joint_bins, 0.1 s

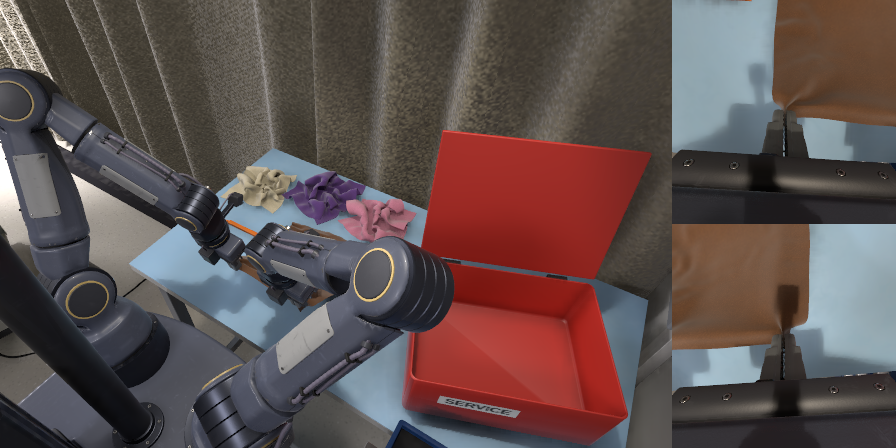R joints 21 29 61 133 -64 57 85, 327 -98 96, 22 0 -97, -2 -100 0, 2. L joints -4 21 33 132 -53 45 76, 329 82 97, 22 -1 -97, -2 -100 0, 2. Torso joints 516. Base. Camera -66 -451 868, 59 38 -72, 54 -84 0

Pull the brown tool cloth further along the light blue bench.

128 136 124 128 126 127 129 0 129 135 126 129 127 126 128 0 128 128 128 128
